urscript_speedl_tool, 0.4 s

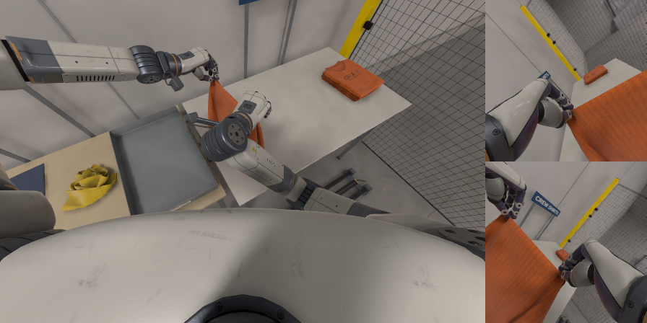R 31 378 361, 22 85 48, 36 -53 77, 0, tips 14 40 124, 22 50 126, 5 51 126, -13 47 122, -28 49 109. L -100 379 532, 40 85 33, -65 52 -55, 0, tips 15 -38 124, 22 -50 126, 8 -50 126, -13 -47 121, -28 -49 110. Base. Head 0 63. Camera 1626, 0 89 45, 100 0 0

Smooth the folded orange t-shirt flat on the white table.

speedl(in_tool([0.000, 0.000, 0.000, 0.00, 0.00, 0.00]), a=5) # right
rq_move(255) # right
set_thumb([0.000, 0.000, 0.000]) # right
set_index([0.000, 0.000, 0.000]) # right
set_middle([0.000, 0.000, 0.000]) # right
set_ring([0.000, 0.000, 0.000]) # right
set_little([0.000, 0.000, 0.000]) # right
speedl(in_tool([0.000, 0.000, 0.000, 0.00, 0.00, 0.00]), a=5) # left
rq_move(255) # left
set_thumb([0.000, 0.000, 0.000]) # left
set_index([0.000, 0.000, 0.000]) # left
set_middle([0.000, 0.000, 0.000]) # left
set_ring([0.000, 0.000, 0.000]) # left
set_little([0.000, 0.000, 0.000]) # left
set_base([-0.027, 0.050, -0.022])
set_head([0.00, 0.00])
